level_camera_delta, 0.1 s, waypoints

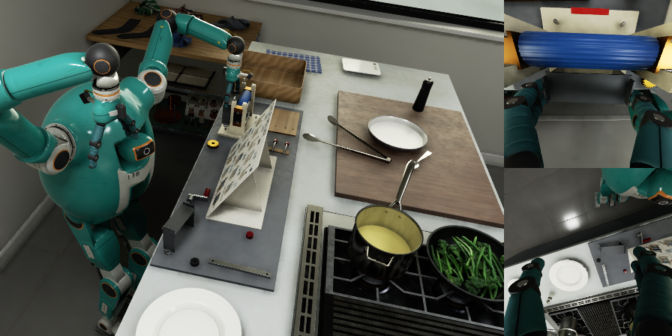R -279 673 886, 0 100 0, 43 0 90, 126, tips 0 -75 146, 12 74 147, -12 74 147. L 6 931 1642, -1 100 1, -23 0 -97, 118, tips 0 68 146, 12 -67 147, -12 -67 147. Base. Camera 1078, 6 62 78, 99 -10 0

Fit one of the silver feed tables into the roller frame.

R500500500500500500500 L500505501500500500485t500479504i500517503m500516503 B500500500
